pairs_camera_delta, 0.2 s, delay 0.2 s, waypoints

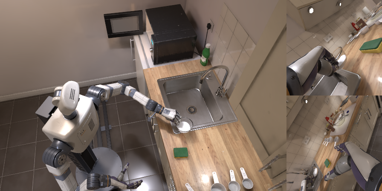R -52 432 1233, 72 -48 51, 63 75 -18, 96, tips 15 -12 123, 21 106 124, 4 106 125, -13 107 122, -28 104 102. L 241 195 1560, 64 60 48, -61 2 79, 0, tips 16 -36 123, 21 -50 125, 6 -50 124, -12 -55 121, -27 -49 109. Base. Camera 1497, -3 -58 -82

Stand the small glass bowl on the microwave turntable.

R: position x=+0 y=+0 z=+0 rotation rx=+0.0 ry=+0.0 rz=+0.1 | L: position x=-96 y=-11 z=+6 rotation rx=-0.1 ry=+0.5 rz=+0.6 grip=+1 thumb thumb_x=+3 thumb_y=-36 thumb_z=-19 index index_x=-3 index_y=+23 index_z=-12 middle middle_x=-1 middle_y=+8 middle_z=-4 ring ring_x=+0 ring_y=+4 ring_z=-2 little little_x=+0 little_y=+0 little_z=+0 | base forward=+0 left=+0 turn_left=+0.0
